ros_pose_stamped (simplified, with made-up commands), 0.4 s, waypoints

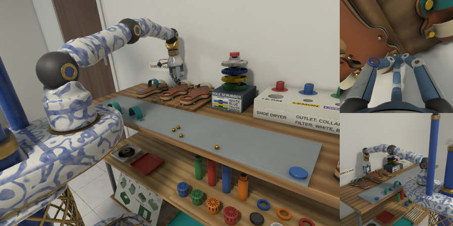R 713 118 71, 7 1 -100, 87 50 6, 0, tips 0 -2 142, 5 5 146, -5 5 147. Base. Camera -158 -640 370, 66 64 -40, 66 -74 -10
pose: {position: {x: 0.7133, y: 0.1183, z: 0.0712}, orientation: {x: 0.502, y: 0.864, z: 0.022, w: 0.025}}
gripper: {position: 0.0000}
thumb: {thumb_x: 0.0000, thumb_y: -0.0025, thumb_z: 0.1424}
index: {index_x: 0.0055, index_y: 0.0045, index_z: 0.1464}
middle: {middle_x: -0.0050, middle_y: 0.0047, middle_z: 0.1468}
base: {forward: 0.0000, left: 0.0000, turn_left: 0.000}

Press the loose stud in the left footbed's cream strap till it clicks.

pose: {position: {x: 0.7169, y: 0.1208, z: 0.0788}, orientation: {x: 0.502, y: 0.864, z: 0.019, w: 0.021}}
gripper: {position: 0.0581}
thumb: {thumb_x: 0.0000, thumb_y: 0.0270, thumb_z: 0.1179}
index: {index_x: -0.0352, index_y: -0.0202, index_z: 0.0979}
middle: {middle_x: 0.0364, middle_y: -0.0211, middle_z: 0.0971}
